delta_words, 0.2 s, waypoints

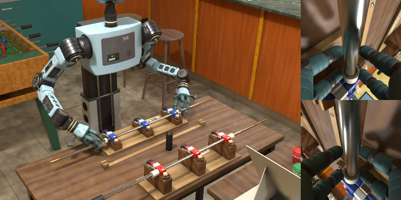R -236 1026 1458, 81 58 -12, -42 71 57, 19, tips 19 -17 131, 19 17 131, -19 18 132, -19 -17 131. L 170 1026 1764, -10 58 -81, 43 -70 -56, 18, tips 19 18 131, 19 -17 131, -19 -18 132, -19 17 131. Base. Camera 1922, 0 48 88, 100 0 0

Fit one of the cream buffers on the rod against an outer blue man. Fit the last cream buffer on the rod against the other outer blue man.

R right 19 up 1 away 14 tipaway 0 open 1t500500500i500500500m500489496r500510497 L left 1 near 1 tipaway 0 open 1t500500500i500500501m500510497r500491497
